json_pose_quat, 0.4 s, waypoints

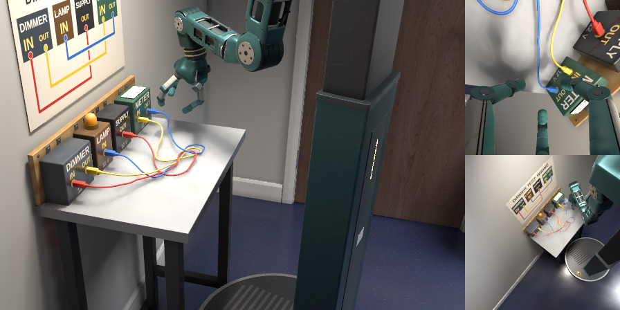R 432 -84 94, 47 12 -87, 84 24 49, 67, tips 0 -41 152, 37 21 153, -37 21 152. Base. Camera -400 1049 672, 43 -77 -47, -87 -50 3
{"arm": {"position": [0.432, -0.084, 0.094], "rotation": [0.158, 0.585, 0.771, 0.196], "gripper": 0.067, "thumb": [0.000, -0.041, 0.152], "index": [0.037, 0.021, 0.153], "middle": [-0.037, 0.021, 0.152]}, "base": [0.000, 0.000, 0.000]}

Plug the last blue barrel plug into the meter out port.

{"arm": {"position": [0.361, -0.079, 0.116], "rotation": [0.176, 0.580, 0.766, 0.213], "gripper": 0.125, "thumb": [0.000, -0.073, 0.152], "index": [0.063, 0.037, 0.153], "middle": [-0.063, 0.037, 0.153]}, "base": [0.000, 0.000, 0.001]}
